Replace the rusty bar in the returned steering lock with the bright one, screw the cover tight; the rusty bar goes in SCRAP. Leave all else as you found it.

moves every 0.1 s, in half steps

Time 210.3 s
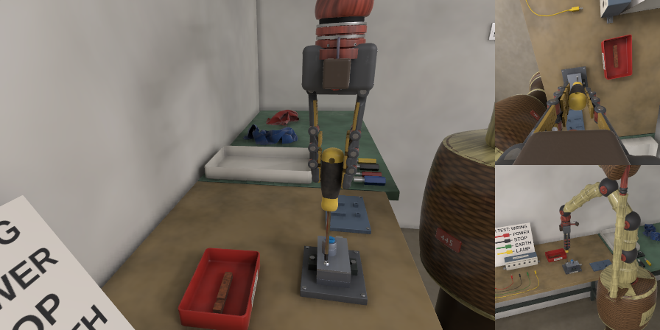C521 R531545358500600500402500521031e609413389

R502496503500382500500
R502496503500382500500
R502498503500390500500
R504506502500430500500
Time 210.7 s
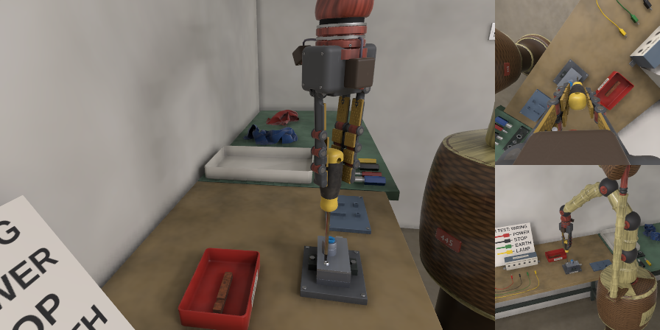C521 R531545358500600500417500444031e609413389

R504510502
R502508503
R502502503500500500500
hold
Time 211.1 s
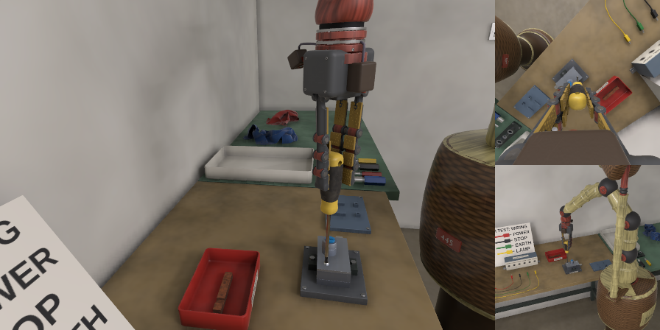C521 R531546358500600500420500440031e608413388

Re503524501
Re503524501
hold
hold
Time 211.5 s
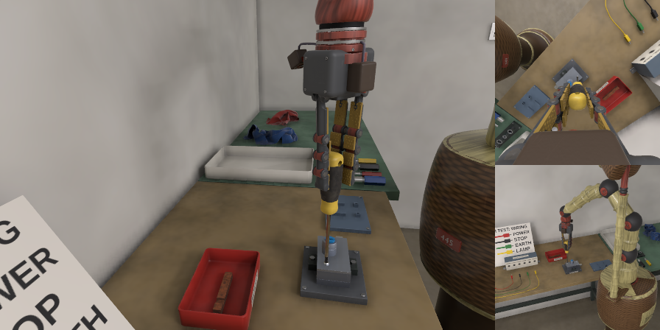C521 R531546358500600500420500440031e610415389

R501502502500548500500
R500502500500596500500
R501502502500618500500
R501502502498620501500
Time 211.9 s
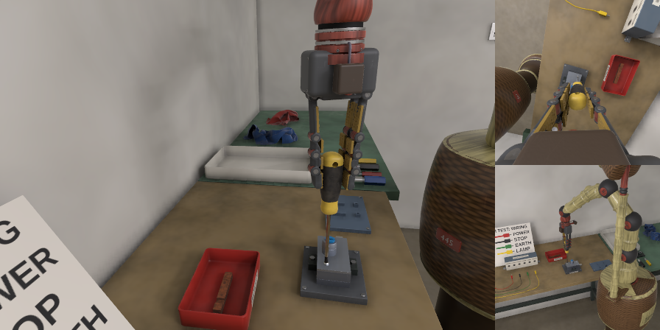C521 R531546358500600501400500501031e609415388

R501502502499620503500
R499502503499620503500
R499502503498620501500
R500502504498620501500
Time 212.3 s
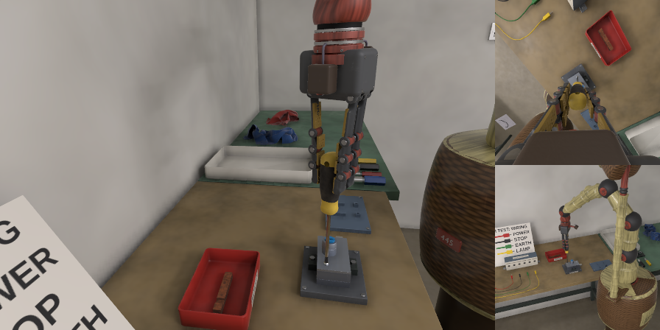C521 R531546358501600501436500576031e609415388

R500502504499620503500
R500502504499620503500
R500502504499620503500
R500502504499620503500
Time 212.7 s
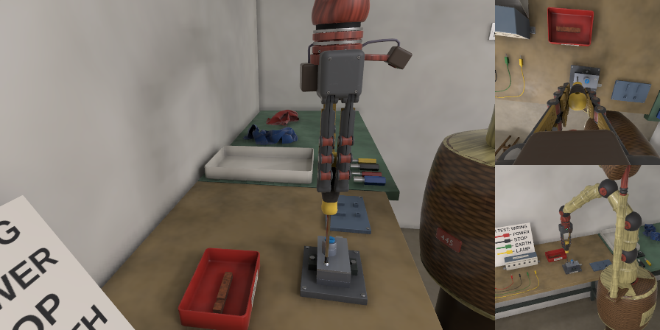C521 R530546358501600500516500599031e608415388

R502502503499620503500
R502502503499620503500
R502502503499620503500
R502502503499620503500
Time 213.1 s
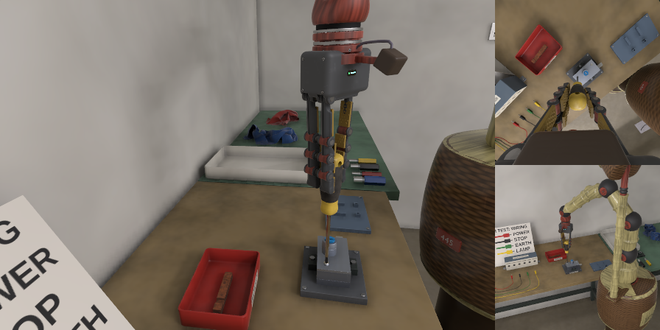C521 R530546358501600500586499552031e608415388

R503502505499620503500
R503502505499620503500
R504502502499620503500
R503502501501620502500
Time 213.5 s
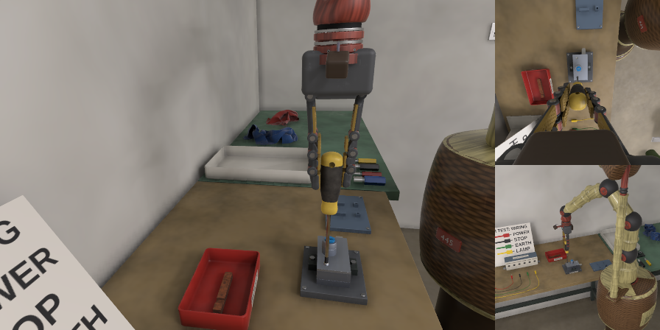C521 R531546359500600500595500469031e609414389

R503502501501620502500
R502502503501612502500
R502494503499572503500
R502486503501522502500
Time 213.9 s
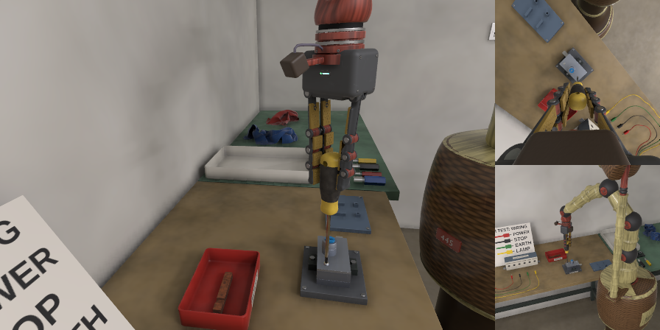C521 R531546359500600500558500419031e609414389

R501486502501460502500
R501490502500410500500
R499496503499386498500
R498496504499382498500
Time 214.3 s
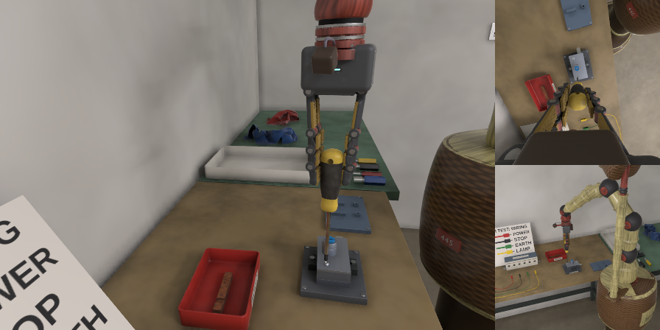C521 R531545359500600500595500470031e610414389

R499496503500382500500
R501496502500384500500
R501496502500384500500
R501496502499382498500
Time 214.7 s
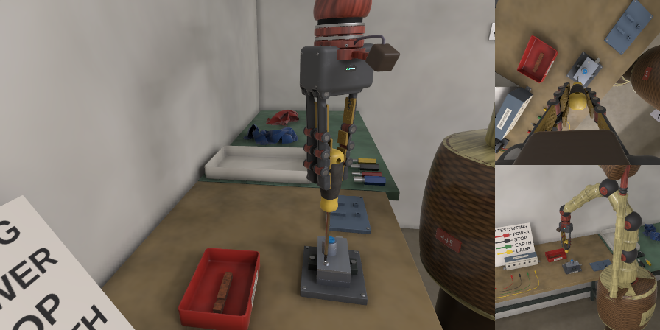C521 R530545358500600500585500553031e610414389

R501496502499382498500
R501498502500382500500
R501498502500382500500
R503496501500382500500
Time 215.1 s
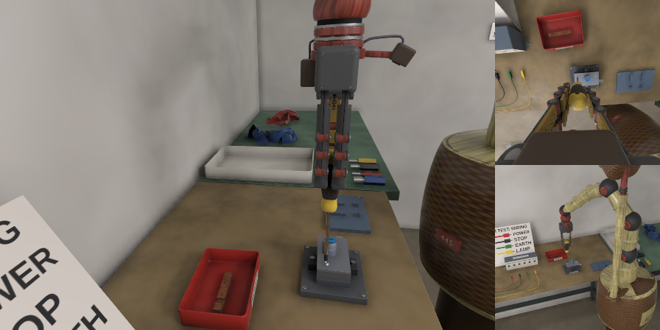C521 R530545358500600500515500599031e609414389

R503496501500382500500
R503496501500382500500
R501496502500382500500
R502496503500382500500
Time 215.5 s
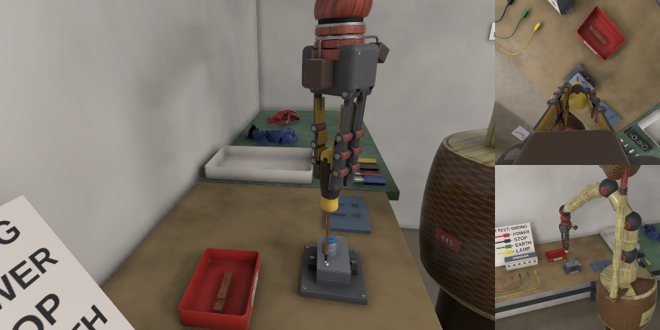C521 R531545358500600500443500582031e610414389

R504498502500382500500
R504496502500382500500
R504496502500382500500
R504496502500384500500
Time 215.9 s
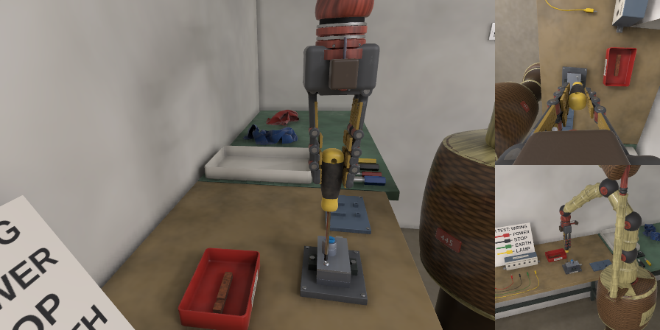C521 R531545358500600500400500499031e610413389

R502496503500384500500
R502498503500390500500
R502506503500430500500
R502512503500474500500
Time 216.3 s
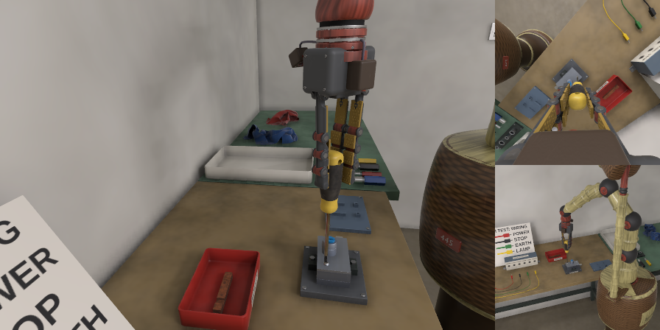C521 R531546358500600500420500441031e610414389

R504508502
R503502501500500500500
hold
R502502503
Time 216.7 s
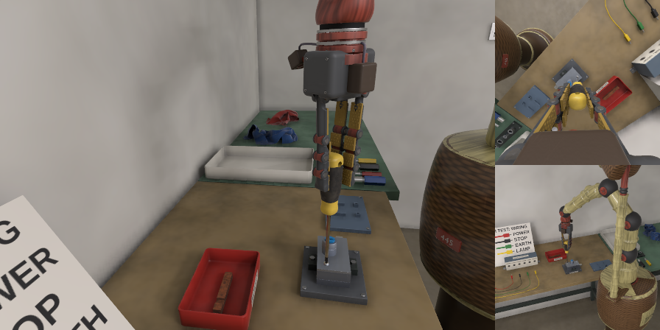C521 R531546358500600501420500440031e609414388

R502502503498508501500
R502502503498544501500
R501502502500584500500
R499502503500606500500
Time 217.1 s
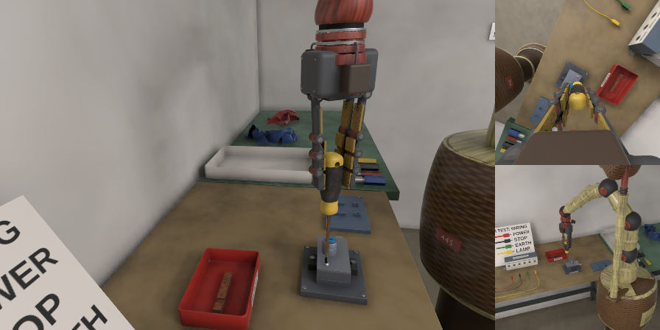C521 R531546358500600501403500476031e609414388

R499502503498610501500
R500502504498610501500
R502502503499610503500
R501502502499610503500
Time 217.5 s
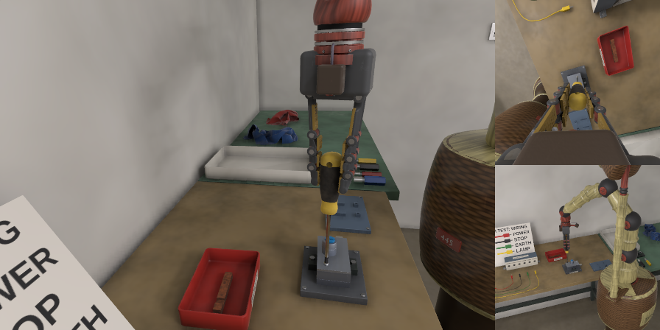C521 R531546358500600501415500552031e608414388

R499502503499610503500
R500502504498610501500
R500502504498610501500
R502502503499612503500
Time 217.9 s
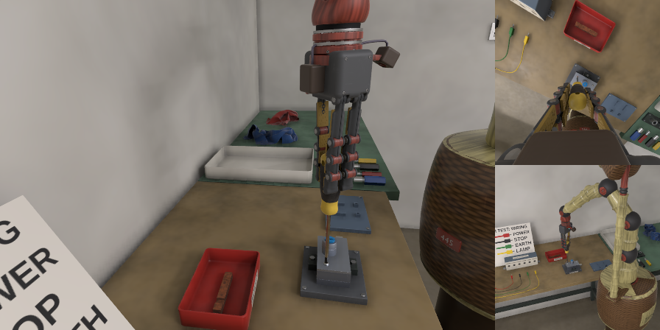C521 R530546358501600500477500597031e608414388

R502502503499612503500
R502502503499610503500
R502502503499610503500
R502502503499610503500
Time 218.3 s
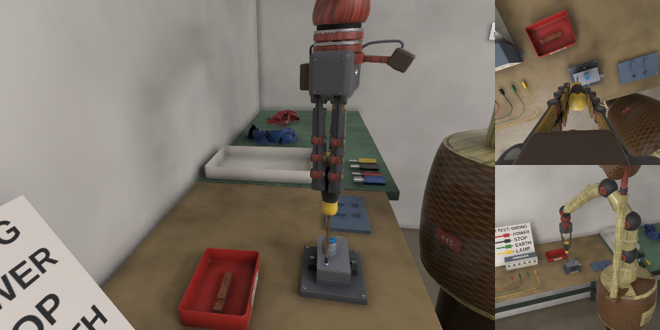C521 R531546358501600500545499589031e608414388

R502502503499604503500
R502494503499566503500
R502486503499520503500
R499486503499462503500
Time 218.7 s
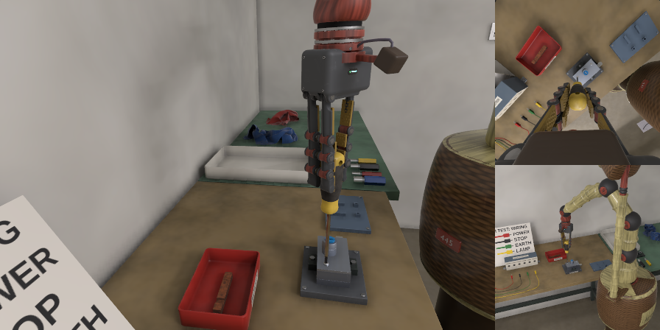C521 R531545358500600500579500561031e609414389

R499490503500418500500
R504496502502396499500
R501496502500392500500
R501496502500392500500
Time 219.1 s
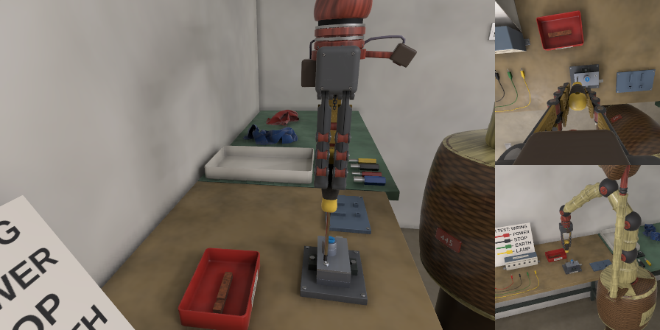C521 R530545358500600500516500599031e609413389

R501496502499392498500
R501496502500392500500
R501496502500392500500
R503496501500392500500
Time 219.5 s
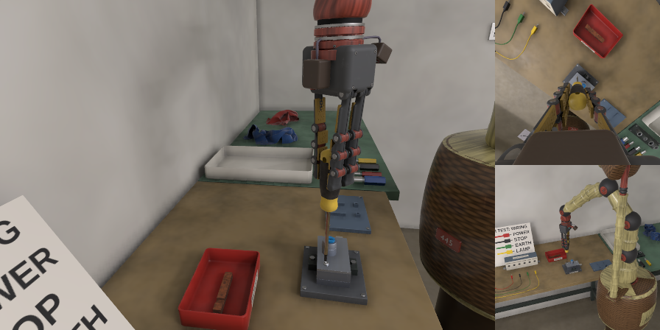C521 R530545358500600500441500581031e609413389

R503498501500392500500
R503498501500392500500
R504496502500392500500
R502496503500392500500
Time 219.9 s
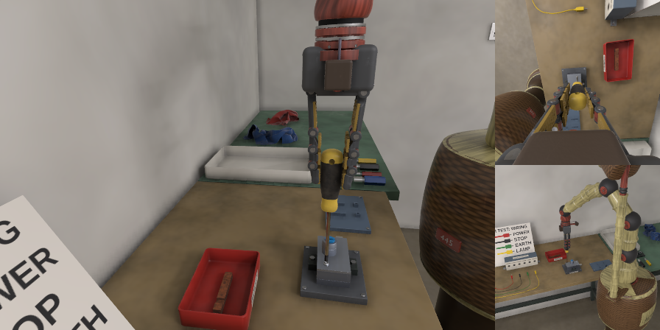C521 R531545358500600500401500514031e609413389

R502496503500392500500
R504496502500390500500
R504498502500398500500
R501504502500436500500
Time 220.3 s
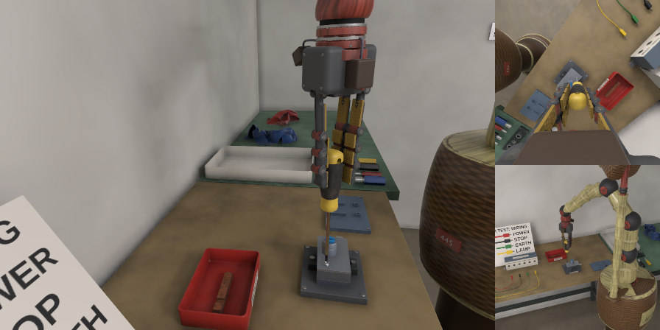C521 R531545358500600500417500443031e609413389

R501512502500476500500
Re495522499
R502502503
hold
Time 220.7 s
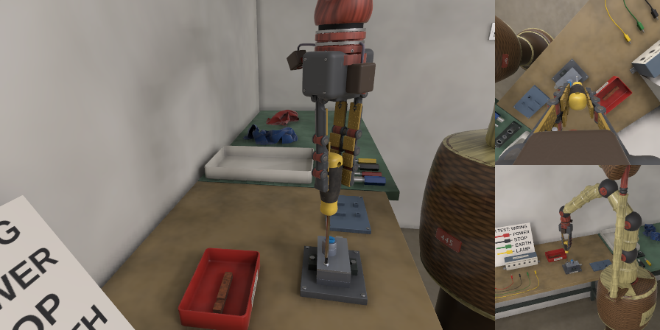C521 R531546358500600500420500440031e609415388

hold
R501502502500536500500
R501502502500572500500
R501502502500588500500
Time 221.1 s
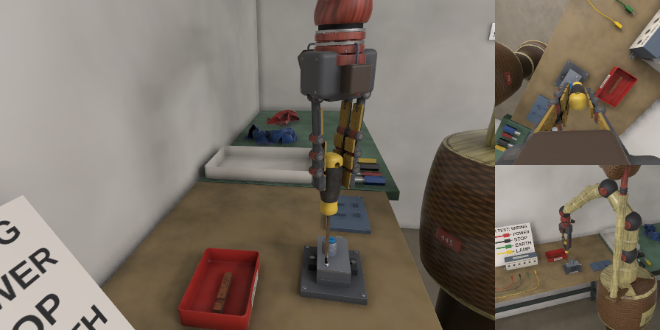C521 R531546358500600501405500469031e609415388

R502502503498590501500
R500502504498590501500
R500502504498592501500
R499502503498592501500
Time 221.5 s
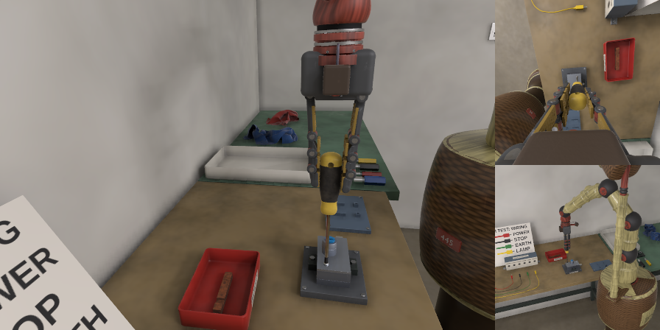C521 R530546358500600500406500533031e608415388

R501502502499590503500
R502502503499590503500
R502502503499590503500
R500502504498590501500
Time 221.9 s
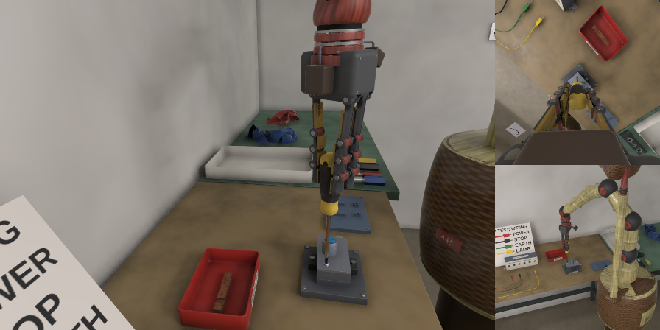C521 R531546358500600501444500583031e608415388

R500502504498590501500
R502502503499590503500
R502502503499590503500
R502502503499590503500
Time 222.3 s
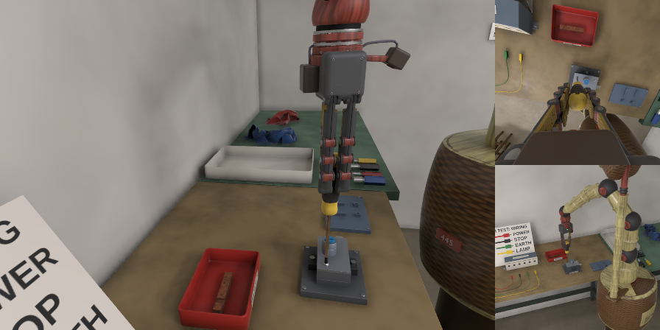C521 R530546358501600501505499600031e608415388

R502502503499592503500
R502502503499592503500
R503502505499590503500
R503502505499590503500
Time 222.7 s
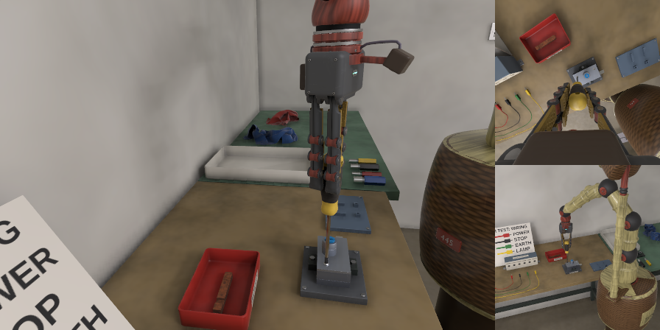C521 R531546358501600500559499581031e608415388

R502502503499584503500
R502502503499554503500
R501502502501522502500
Re503510501
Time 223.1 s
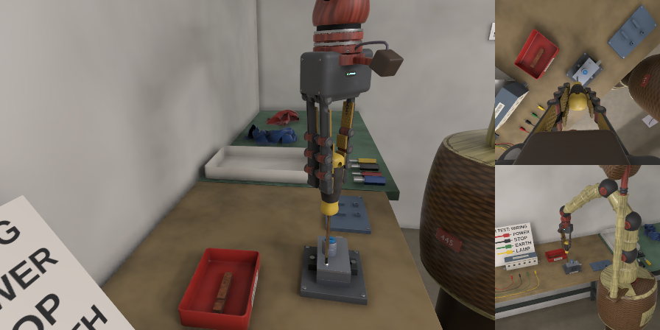C521 R531546358501600500585499552031e608414389

hold
R502502503499502503500
R503502505499508503500
R502502503499536503500
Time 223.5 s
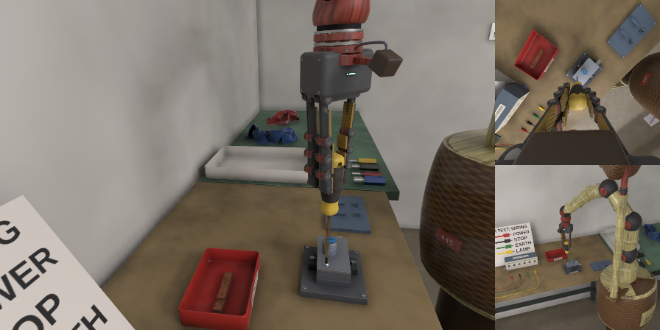C521 R531546359501600500586499550031e609415389

R502502503499568503500
R502502503501584502500
R502502503501588502500
R504502502501590502500
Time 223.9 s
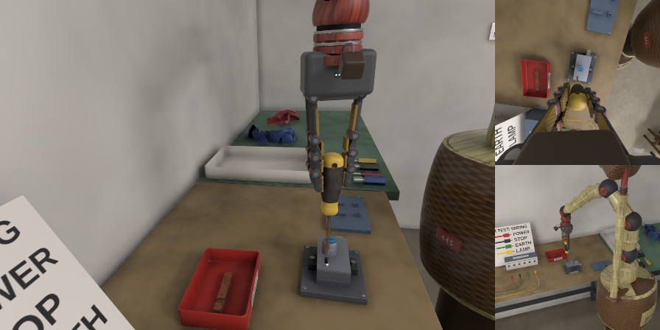C521 R531546358501600500600499500031e609415389

R504502502501586502500
R504502502501556502500
R502502503501524502500
hold
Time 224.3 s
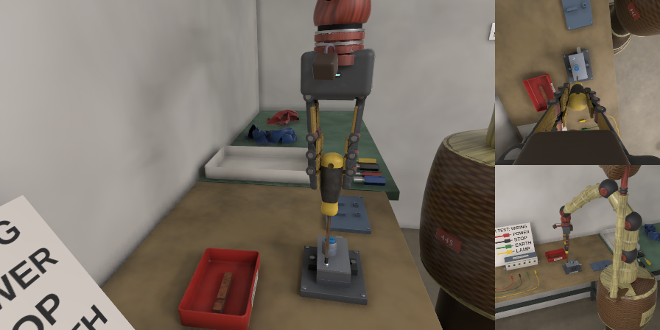C521 R531546358501600500592499462031e609415389

hold
R502502503499522503500
R502502503499538503500
R502502503501530502500
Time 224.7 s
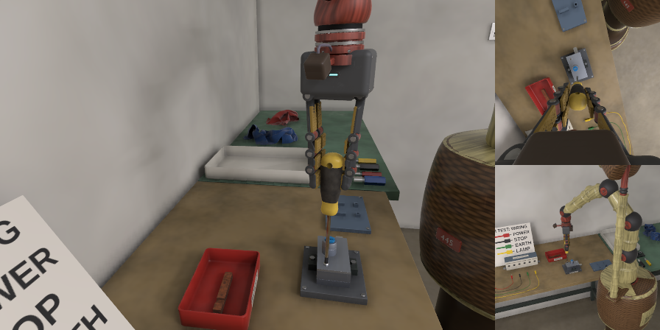C521 R531546358501600500586499449031e609415389

R502502503501514502500
hold
hold
R502498503
R502494503501500502500
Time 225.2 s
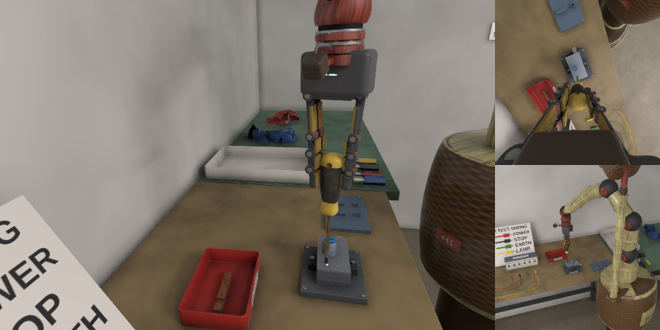C521 R531546358500600500585500448031e609415389

R502480503501492502500
R500462504499484503500
R500440504498474501500
R502436511499468498500
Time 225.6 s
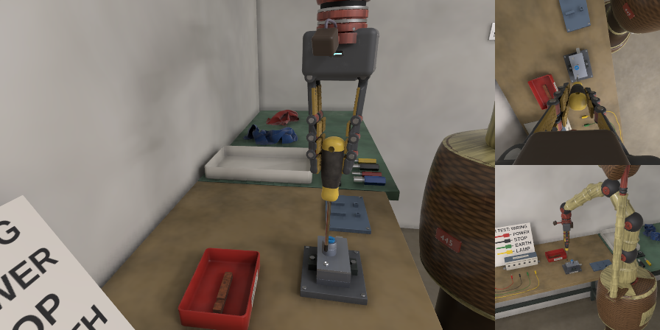C521 R531538359499600499592500461031e613412390

R493444527499462498500
R485462549497456499500
R475482575495450499500
R469498597495448499500
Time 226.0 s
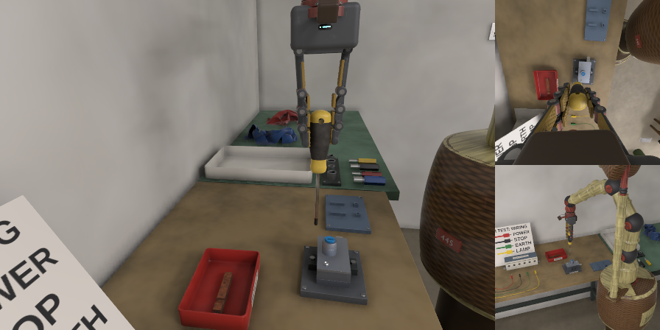C521 R527532370501600496600499493031e615410394

R468508607493446500500
R467508608493446500500
R468506607495446499500
R468508607496444500500
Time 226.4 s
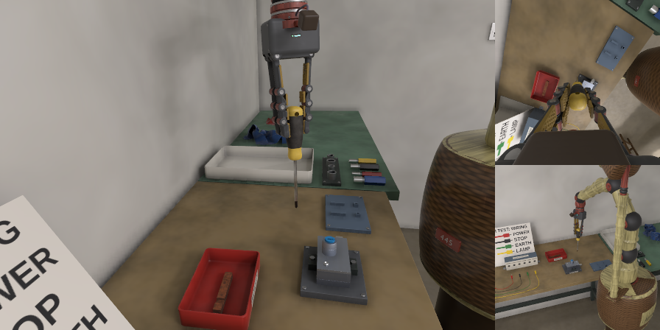C521 R519534393504600491595499532031e608412401

R468508607495444499500
R468508607495446496500
R467508608494450494500
R467508608493450492500
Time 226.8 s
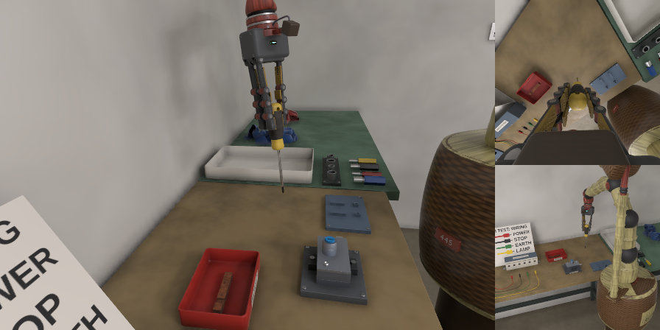C521 R512536416511599488575499566031e597417410

R468508607494450490500
R469508604494450490500
R469508604494452490500
R469508604495452491500
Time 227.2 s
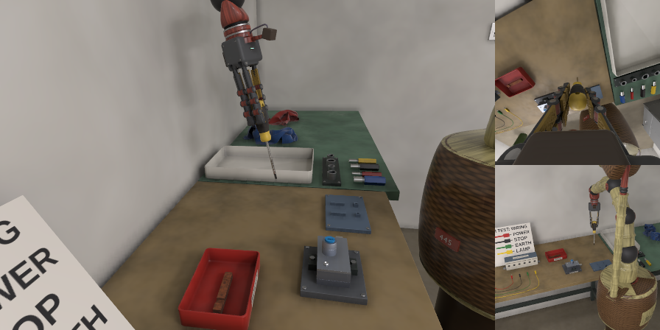C521 R504539439524596488547499588031e582427420

R471514596495456491500
R477522583496460493500
R484538559499472494500
R491554531501482497500
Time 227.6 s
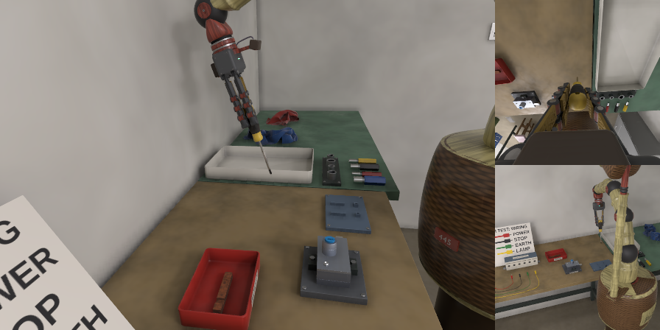C521 R499546455531595492524501597031e571438429

R499566510
R500566500
R495554499
R484542500500500504500
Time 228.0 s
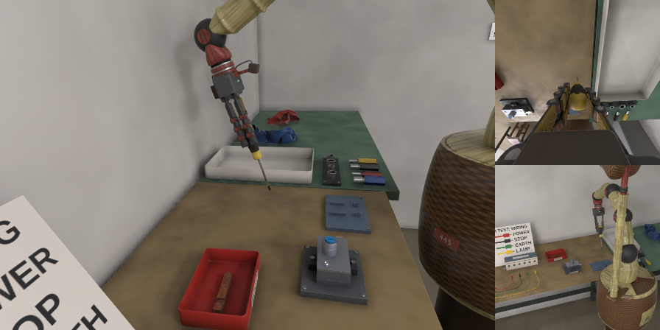C521 R498559456531595493522500598031e566445431

R468534505501500509500
R458532508503500512500
R451538511505500516500
R450546509505500516500
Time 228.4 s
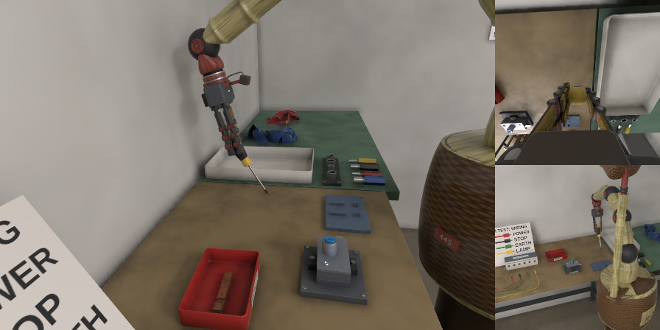C521 R488566458524597494522500598031e561451432

R453552507505500516500
R456552508504500519500
R462552506504500519500
R467554508503500517500
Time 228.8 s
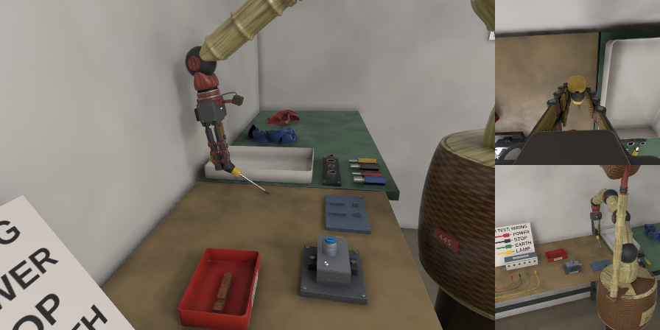C521 R478578460514599497522500598031e558458433

R473558505505500516500
R477560504505500516500
R484550500504500514500
R489540502503500512500
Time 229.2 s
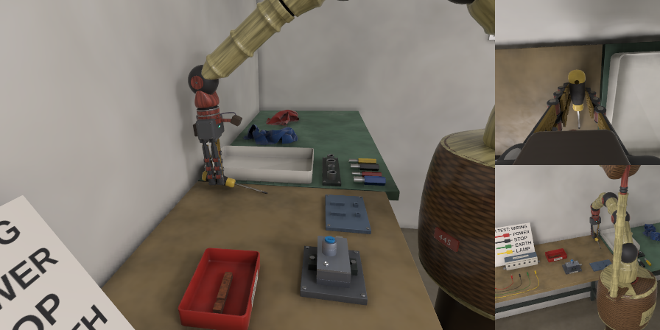C521 R474589461506600498522500598031e555465434

R496532500502500511500
R497524499503500510500
R499514498
R501508497501500506500
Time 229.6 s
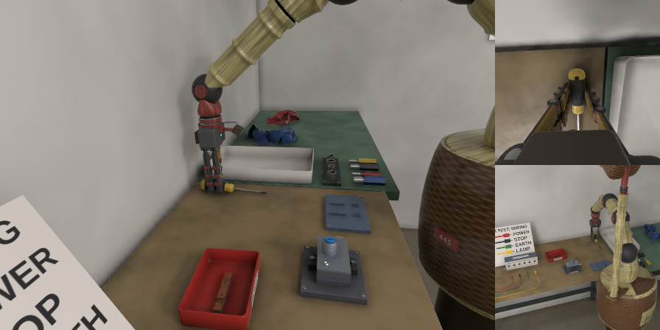C521 R472595461502600500521500598031e555467434

R502504499
Re497522499
hold
hold
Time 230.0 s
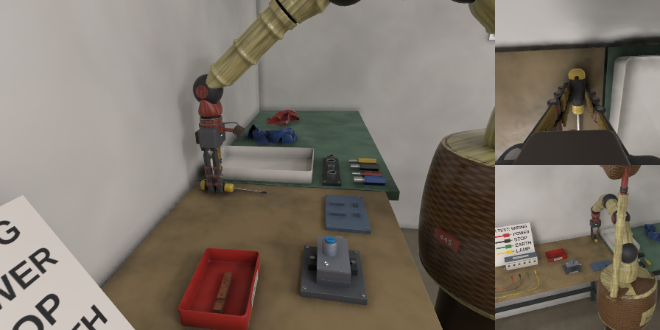C521 R472595461501600500522500598030e555468434

R502496499500500500500
hold
hold
hold
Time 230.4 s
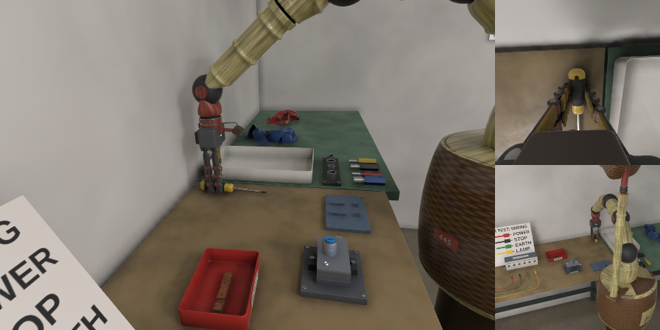C521 R472595461501600500521500598030e555467434

R503494498
hold
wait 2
R503494498500500500515
R503496498
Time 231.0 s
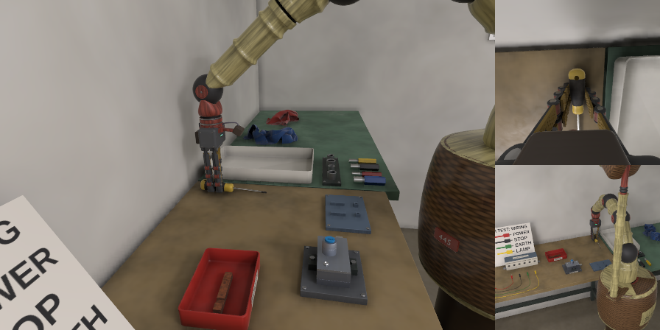C521 R472595461501600500522500598030e555467434

hold
R502496499
hold
hold
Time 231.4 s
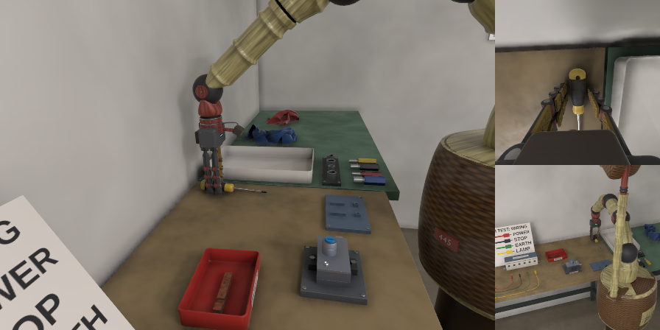C521 R472595461501600500521500598046e555467434

hold
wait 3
R503496498
R505494497501500502500
hold
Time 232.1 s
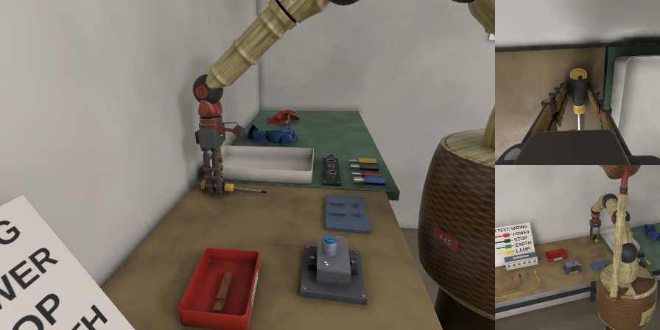C521 R473595461501600500522500598045e556467434

hold
R502496499
hold
R502494499
